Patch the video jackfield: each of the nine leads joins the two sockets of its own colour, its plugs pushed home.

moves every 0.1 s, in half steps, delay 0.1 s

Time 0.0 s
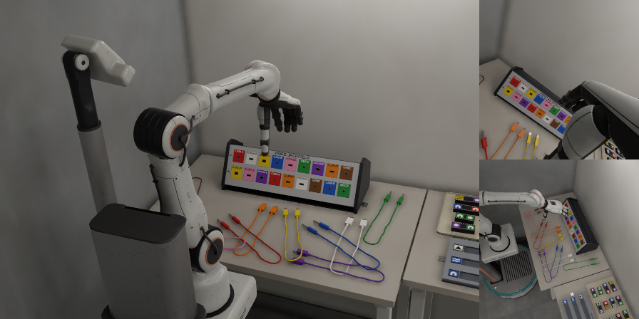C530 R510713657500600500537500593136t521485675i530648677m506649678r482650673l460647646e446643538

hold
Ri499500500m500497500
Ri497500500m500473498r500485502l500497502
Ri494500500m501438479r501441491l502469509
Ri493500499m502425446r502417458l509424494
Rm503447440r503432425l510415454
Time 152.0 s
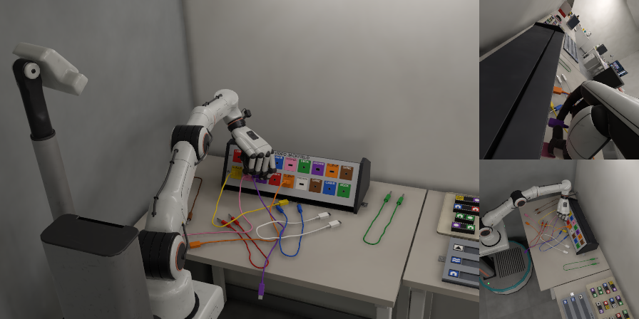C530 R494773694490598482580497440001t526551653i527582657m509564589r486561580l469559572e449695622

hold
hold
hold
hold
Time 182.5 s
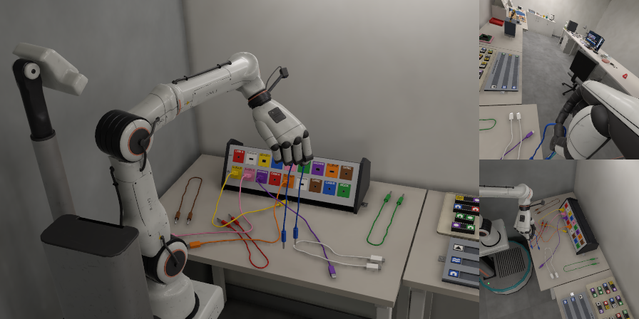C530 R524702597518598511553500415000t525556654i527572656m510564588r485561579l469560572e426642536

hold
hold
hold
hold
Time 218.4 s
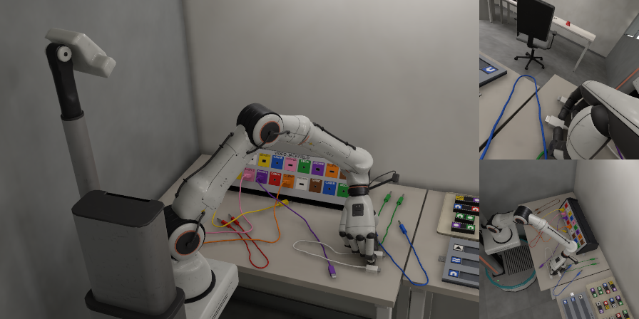C530 R581794606522597493470500405005t525549653i526586656m509564589r485561580l468559572e500673600

R495478502r500500499
R489460507500498500500t501509497i501490495m500501499
R474448520499496504500t501507498i501491496r500501499l501500499
R458444536499492510500t501506498i501492497
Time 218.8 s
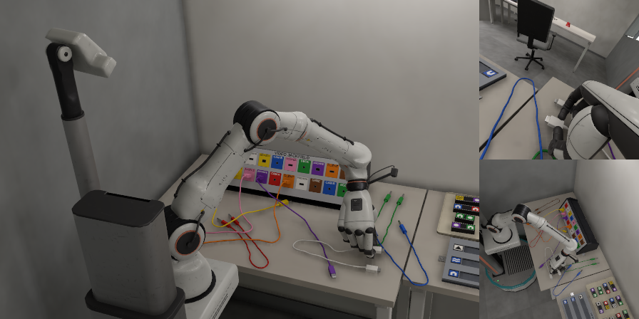C530 R580788607522597494471500404005t525549654i525586656m509564589r485561579l468559572e498671600

R441444553497488514500t501508497i502491496l501500500
R424446565497484516500t501510496i502489495
R415452574498482518500t501512495i502488493
R411454577498480518500t501513495i502486493
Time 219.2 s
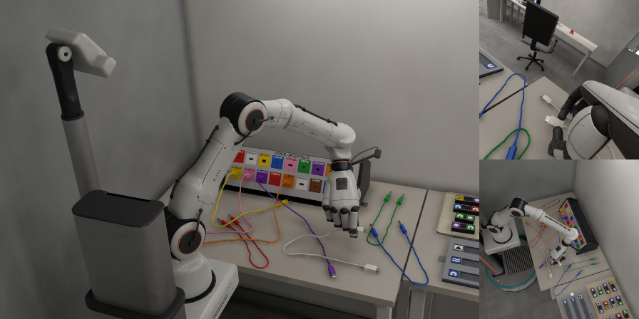C530 R565776620513599494481496402005t525549654i526585656m509565588r486562579l469560572e489665601

R412458575498480518500t502515494i503485492
R414460576498478516500
R414462576500476517500t501515494
R412462575500476517500
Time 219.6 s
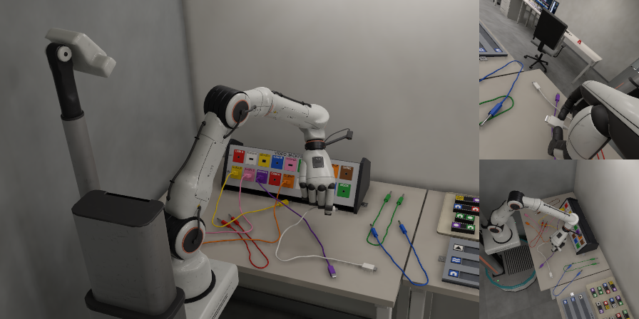C530 R543766638501600493500493400005t525549654i526586656m509564588r486562579l469560572e477660606

R409462578501474515500
R410464576501472515500
R410468574501468515500
R411468577502466513500
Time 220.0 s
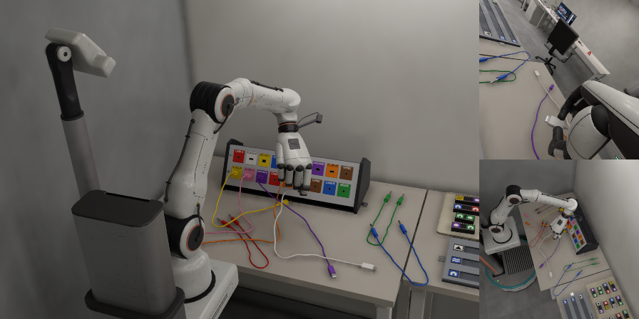C530 R526759653493599492519493402005t525549654i526586656m509564588r486562579l469560572e469658608

R408466580502466513500
R410470576502464513500
R410472576502462513500
R409472578500458511500
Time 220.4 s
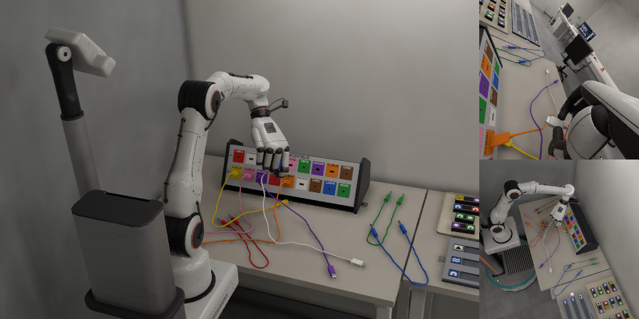C530 R505753670486598489546496411005t525549654i526586656m509564588r486562579l469560572e460657612

R408474580500456511500
R406476579500454511500
R411478577501454509500
R414482576499452508500
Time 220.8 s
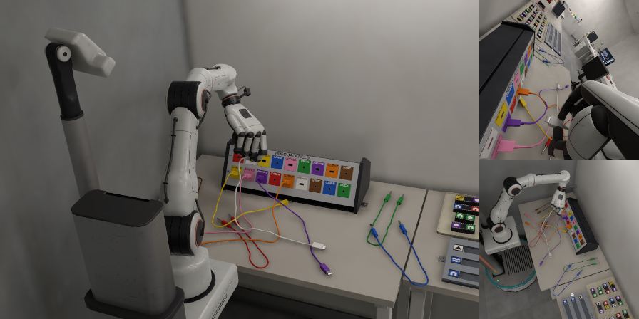C530 R485747687484597483573500432005t525549654i526586656m509564588r486562579l469560572e451659617

R434492562500458506500
R461502546501466504500
R498514525501476504500
R528526506501488503500
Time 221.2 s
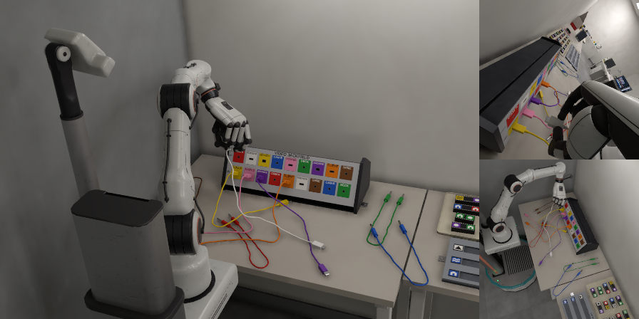C530 R472746699487596476590501456005t525549654i526586656m509564588r486562579l469560572e444663622

R544530490
R545526486
R536518489502500501500
R524512492
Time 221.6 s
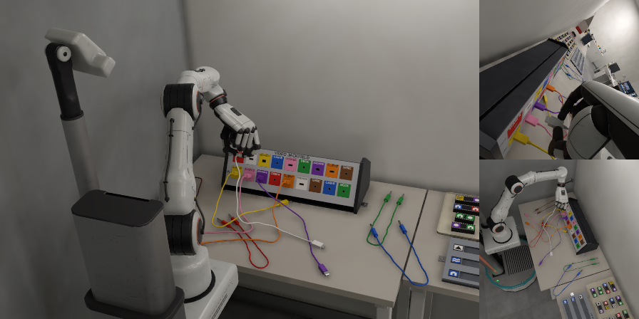C530 R481753698487596476591502459005t525549654i526586656m509564588r486562579l469560572e447663623

R513504494t502513495
R505500498t501509497i501489494
R501498498t501505499i501492496
hold
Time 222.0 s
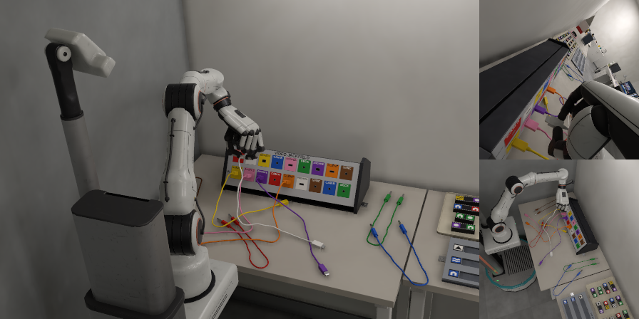C530 R483754698487596476591503459005t525549654i525585656m509564588r486562579l469560572e448663623

hold
Ri501493496
hold
R503498497
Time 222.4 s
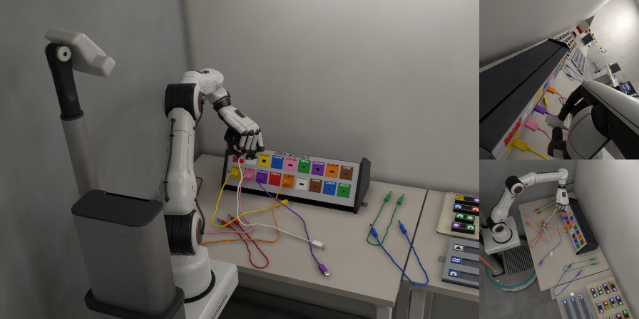C530 R483754697487596476591502459006t525548655i525585656m509564588r486562579l469560572e448663623

hold
hold
hold
R504506508498500499500
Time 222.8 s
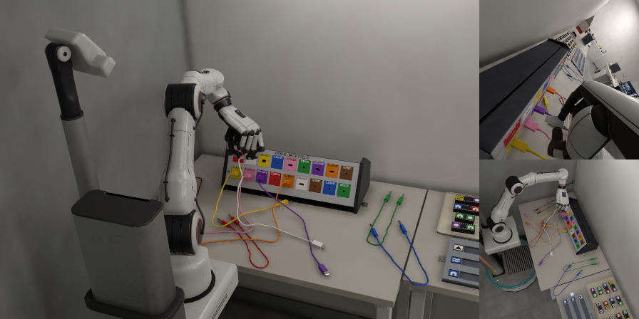C530 R483754697487596476591502459006t526548655i525585656m509564588r486562579l469560572e448663622

R506514519494500500500
R507520524492500499500
R506518519494502500500t500507497i501492496
R503510510t501509496i502491495
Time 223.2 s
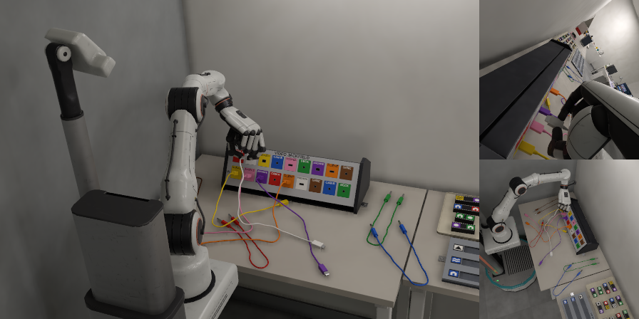C530 R484757702487595472591500459006t526548655i525585656m509564588r486562579l469560572e449668628

Rt501511495i502489494
Rt501509497i502490495
Rt500506498i501493496
R503498499
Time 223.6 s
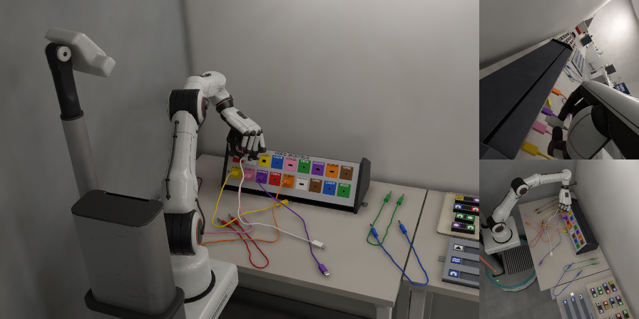C530 R484758702487595471591500458005t526548654i525585656m509564588r486562579l469560572e449671630

R503500503500498500500
R506504508
R506508513501498498500
R507508515
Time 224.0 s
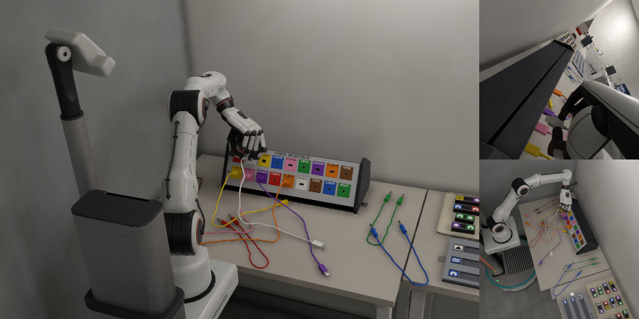C530 R485759704487595471591500459005t525548654i525585655m509564588r486562579l469560572e449672631

R507506511
R506504506
hold
Ri502492496
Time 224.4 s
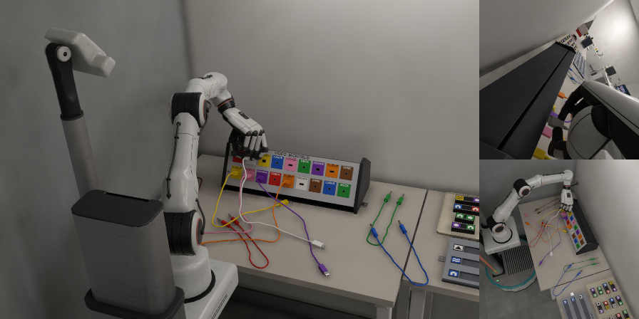C530 R486760706488595471591499460005t525548654i525586655m509564588r486562579l469560572e450675634

Rt501508497i502490495
Rt501510496i502489494
Rt501511496i502487494
R500500500t502516493i503483491m500499501r500499500
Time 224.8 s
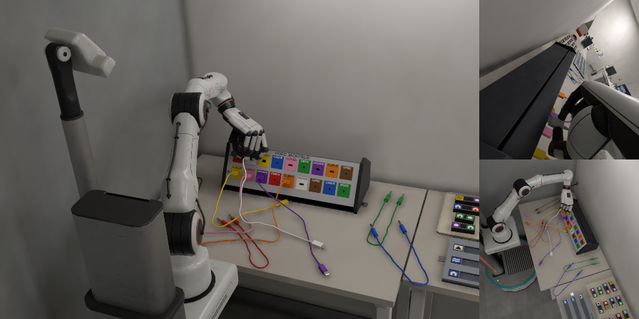C530 R486760706488595471591499460005t525549654i525586655m509564588r486562579l469560572e450675634

R501500503t503525488i505475485r500499501l501500501
R501502504t504527486i506473483
R502502505t504527486
R502502505r500501499
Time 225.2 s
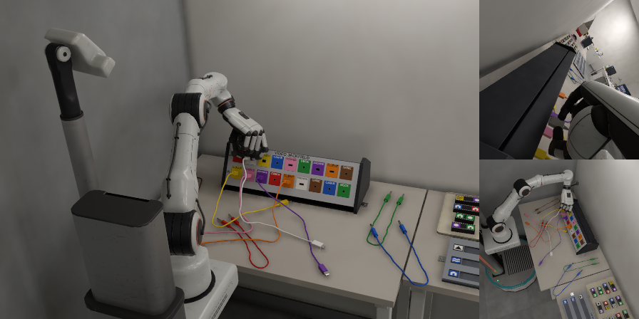C530 R486761707488595471591499459004t524549654i525586656m509564589r486561580l469559573e450675634

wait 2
R501502503
hold
R501502503501498498500
R501502503498496495500
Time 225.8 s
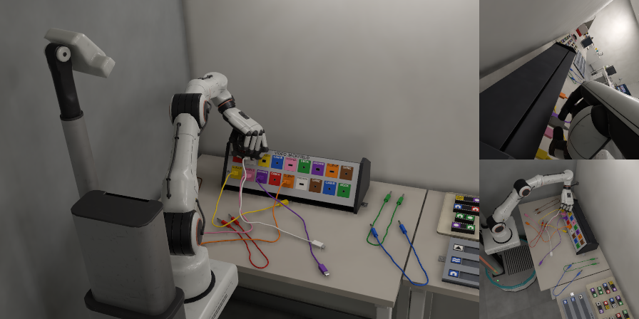C530 R486761707488595471591499459004t524549654i525586656m509564589r486562580l469559573e450676635

R501502504496494494500
R501502504501500503500
R503502503506506513500
R503502503501500504500
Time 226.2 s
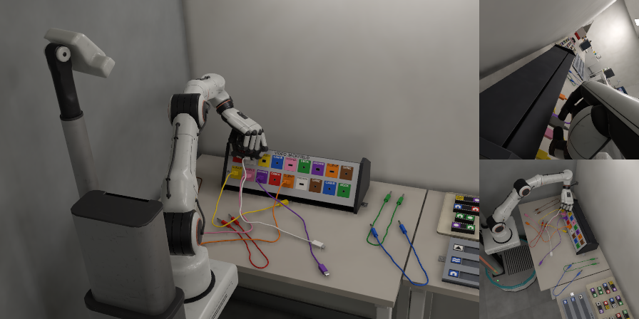C530 R486761707489595472591499459004t524549654i525586656m509564589r486562580l469559573e450675634

R501502504494494492500
R499502504499498497500
R503502503505504510500
R503502503501500503500
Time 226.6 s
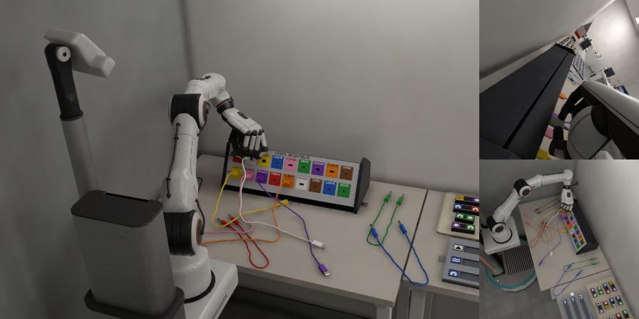C530 R486761708489595471591498459004t524550654i525586656m509564589r486562580l469559573e449676635

R502504505495492490500
R501504504497496497500
R502504505503504510500t505528484i506473484
hold
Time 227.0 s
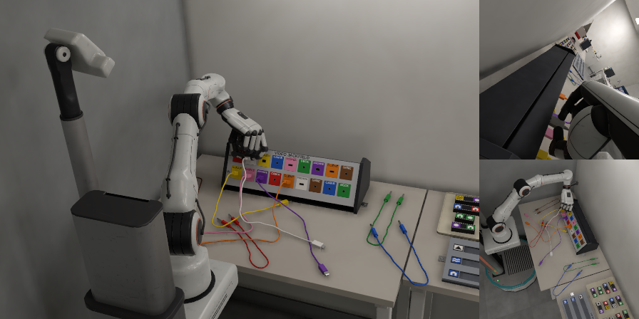C530 R486761708490595471592497460004t524550654i525586656m509564589r486562580l469559573e449676635

R502502505498496499500
R501502504498494495500
R501504504
hold
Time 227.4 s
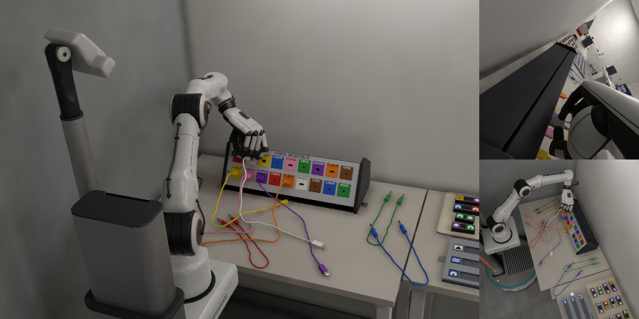C530 R487761708489595472591499459004t523550654i525586656m509564589r486562580l469559573e450676635

hold
R502504505
hold
hold
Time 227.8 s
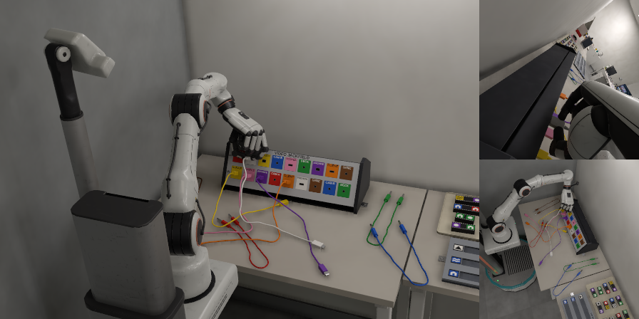C530 R487761708489595472591499459004t523550654i525586656m509564589r486562580l469559573e450676635

R502506507
hold
hold
hold
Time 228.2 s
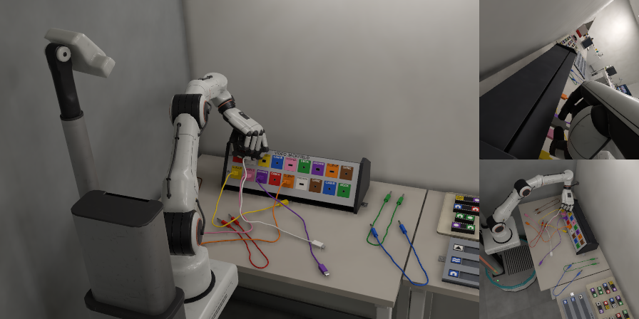C530 R487761708489595472591499460004t523550654i525586656m509564589r486562580l469559573e450676635

R501504504
hold
hold
R501504503
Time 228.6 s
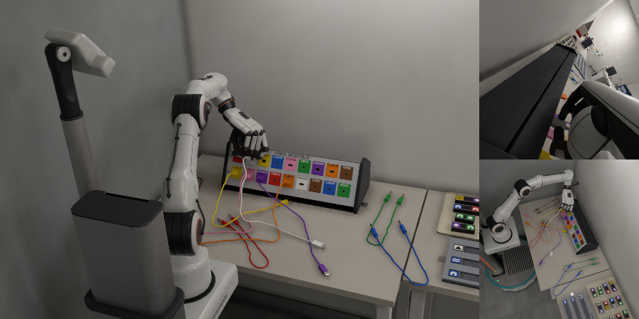C530 R487761709489595472591499460004t523550654i525586656m509564589r486562580l469559573e450676635

R501504503
hold
hold
R499504502497498497500
R499504502496496494500
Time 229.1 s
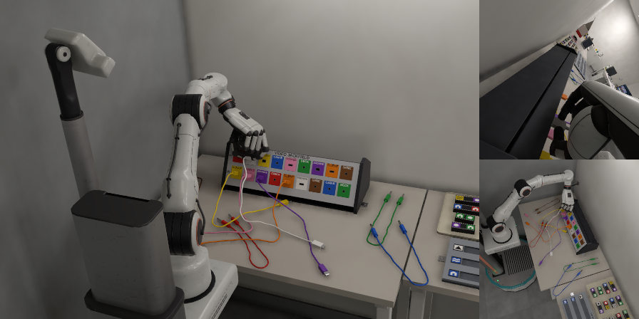C530 R487761709489595472592499460004t523550654i525586656m509564589r486562580l469559573e450677635

R501504503501500504500
R502504501504506512500
R501504503501500504500
R499504504494494492500
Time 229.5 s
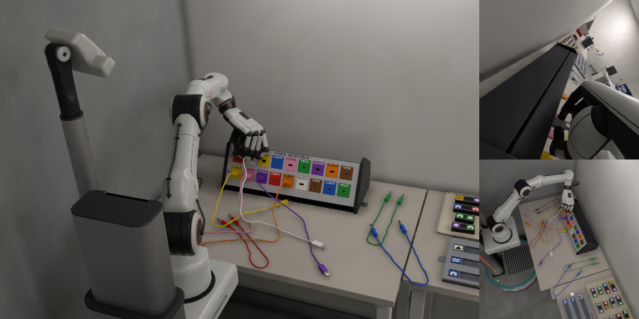C530 R487762709487595473591501458004t523550654i525586656m509564589r486562580l469559573e450677636

R501504503498498499500
R503504503503506510500
R503502503501500503500
R501502503494492492500
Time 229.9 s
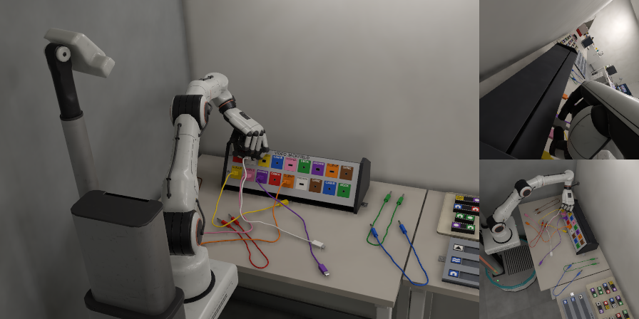C530 R487762709487595473591500458004t523550654i525586656m509564589r486562580l469559573e450677636

R501502503498498499500
R503504503504506512500
R503502503504504508500
R501502504499496497500
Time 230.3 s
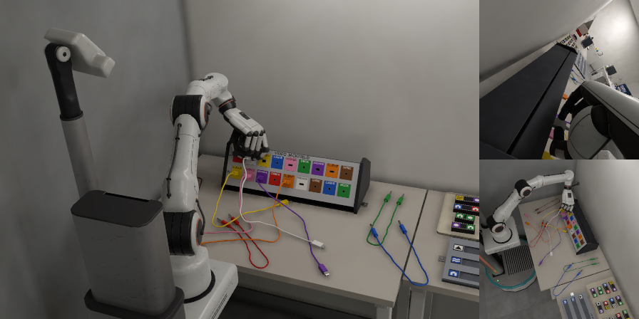C530 R487762709486595473591501458004t523550655i525586656m509564589r486562580l469559573e451677636

hold
R501502504498498499500
hold
hold
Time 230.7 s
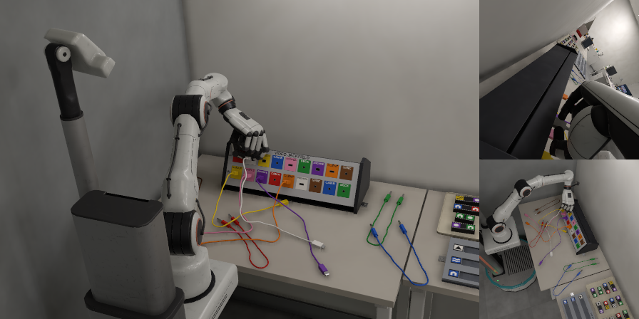C530 R487762709489595472591499459003t523550654i525586656m509564589r486562580l469559573e450677636

Rt503514493i503485493
R501500503t500499500i500499500
R502498501i500501500
R500496500t500498500i500501500
R499490497t501498500i500501500
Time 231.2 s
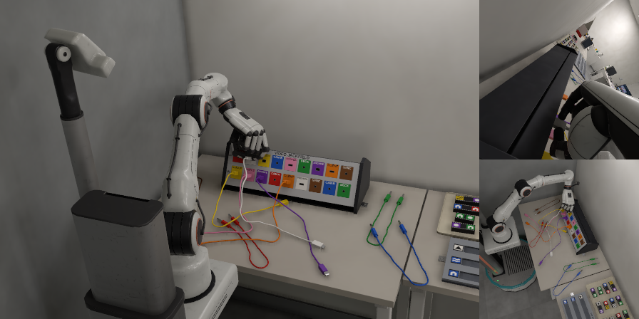C530 R487762709489595472591499460006t522549655i525588657m509564589r486562580l469559573e450677636

R498482495t501497500i500502500
R497462490t500493500i499506499m500499506r500497504l501498503
R496444486t501493500m500498510r500498504l501497505
R494422481i500502500m500498510r500497509l501497508
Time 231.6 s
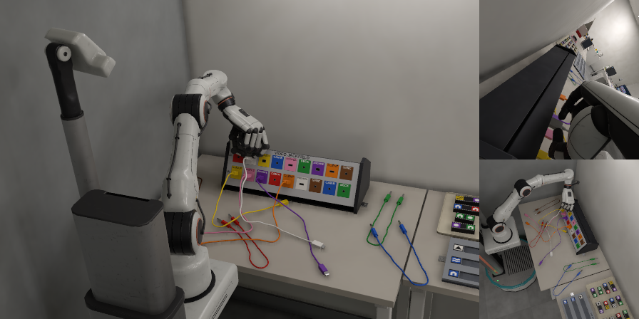C530 R487756709489595472592499460013t523543654i524593656m509563593r486560582l469558574e449674634

R490400475m500500508r500499506
R489384471m500500506r500500505l500500504
R490378469r500500503l500500503
R489388471497500501500r500500503
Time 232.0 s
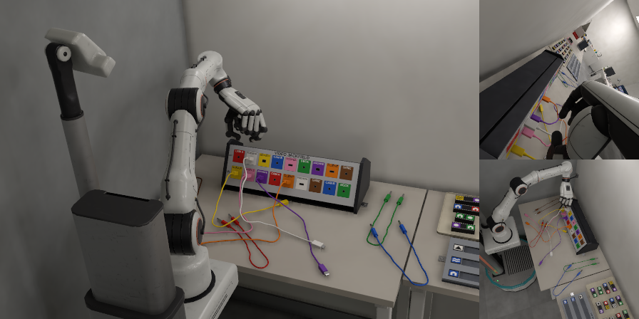C530 R485734703489596472592499460016t524540654i525593656m509561604r486559590l469556582e448666626

R490402475l501500502
R493432483m500501501r500499502
R496458488
R499482491l500500501
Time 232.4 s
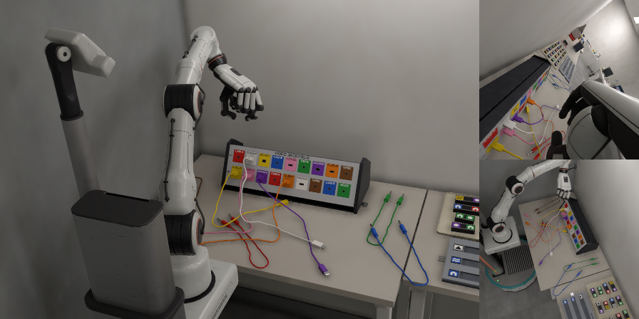C530 R483715699489595472592499460016t524540654i525593656m509562605r486558593l470556584e447664623

Rr500500501
hold
hold
hold
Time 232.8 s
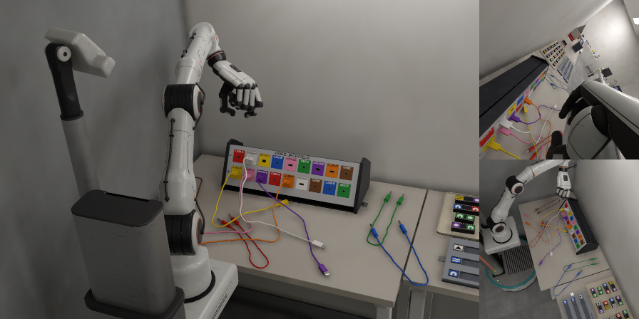C530 R483714699489595471592499460017t524540654i525593656m509562606r486557594l470556585e447664623

hold
R501502498
R501514498e499518502
R501532496e500534500
R499546496e500542500
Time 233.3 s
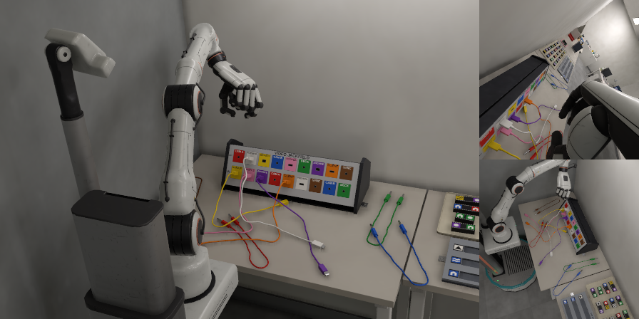C530 R483715699489595471592499460017t524540654i525593656m509562606r486557594l470556585e447665624

R501550496e501540498
R501546498e500540500
R501538498e500540500
R499534496e500540500
